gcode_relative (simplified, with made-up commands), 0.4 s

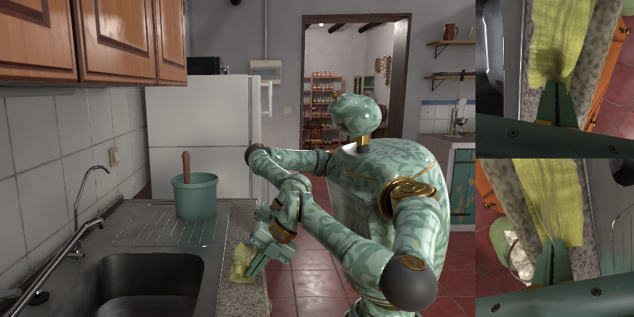R 475 43 19, 54 -14 -83, 80 -21 56, 2. L 515 197 20, 53 -14 -83, -81 22 -55, 2. Camera 665 983 475, -15 -97 -20, -99 15 -2

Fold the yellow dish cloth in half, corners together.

T1 G91 G1 X0.1 Y-0.6 Z0.3 A0.0 B0.1 C0.0 S21.5
T2 G91 G1 X0.7 Y0.4 Z-0.1 A0.0 B0.0 C0.0 S21.9
